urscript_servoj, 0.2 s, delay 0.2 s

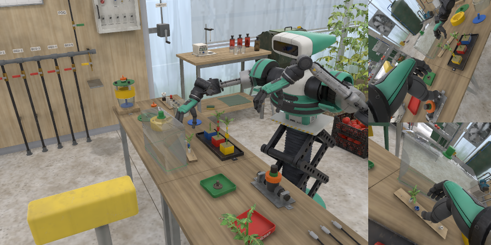R joints 77 49 -52 99 50 -80 53, 629 -215 120, 9 15 -98, 98 -19 7, 47, tips 15 16 124, 21 78 125, 4 78 125, -12 78 121, -27 80 109. L joints 99 52 -52 106 94 -87 4, 496 141 279, 7 -1 -100, -64 76 -5, 58, tips 15 -10 124, 21 -83 126, 4 -83 126, -12 -84 122, -28 -85 109. Torso joints 200. Base. Camera 1436 803 743, -56 -72 -42, -78 63 -5
servoj([1.3394, 0.8526, -0.8990, 1.7313, 0.8777, -1.3892, 0.9320]) # right
rq_move(131) # right
set_thumb([0.015, 0.016, 0.124]) # right
set_index([0.021, 0.078, 0.125]) # right
set_middle([0.004, 0.078, 0.125]) # right
set_ring([-0.012, 0.078, 0.121]) # right
set_little([-0.027, 0.080, 0.109]) # right
servoj([1.7361, 0.9025, -0.8991, 1.8419, 1.6433, -1.5145, 0.0755]) # left
rq_move(102) # left
set_thumb([0.015, -0.010, 0.124]) # left
set_index([0.021, -0.083, 0.126]) # left
set_middle([0.004, -0.083, 0.126]) # left
set_ring([-0.012, -0.084, 0.122]) # left
set_little([-0.028, -0.085, 0.109]) # left
set_torso([0.200])
set_base([0.000, 0.000, 0.0000])

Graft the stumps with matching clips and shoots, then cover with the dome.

servoj([1.3037, 0.8483, -0.9120, 1.7315, 0.8477, -1.3545, 0.9471]) # right
set_index([0.021, 0.077, 0.126]) # right
set_middle([0.004, 0.077, 0.125]) # right
set_ring([-0.012, 0.078, 0.122]) # right
set_thumb([0.015, -0.010, 0.125]) # left
set_little([-0.028, -0.086, 0.109]) # left
set_base([0.000, 0.000, -0.0002])
